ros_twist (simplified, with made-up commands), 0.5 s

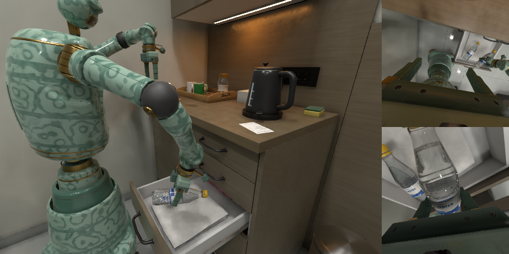R 320 -384 157, -29 17 -94, -45 -90 -2, 62. L 412 19 614, 0 0 -100, 0 -100 0, 110. Camera 63 -912 664, 51 79 -33, 84 -54 -1

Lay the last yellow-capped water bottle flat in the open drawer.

right_twist: {linear: {x: 0.039, y: 0.000, z: -0.154}, angular: {x: -0.01, y: 0.00, z: -0.01}}
right_gripper: {position: 0.056}
left_twist: {linear: {x: 0.000, y: 0.000, z: 0.000}, angular: {x: 0.00, y: 0.00, z: 0.00}}
left_gripper: {position: 0.110}
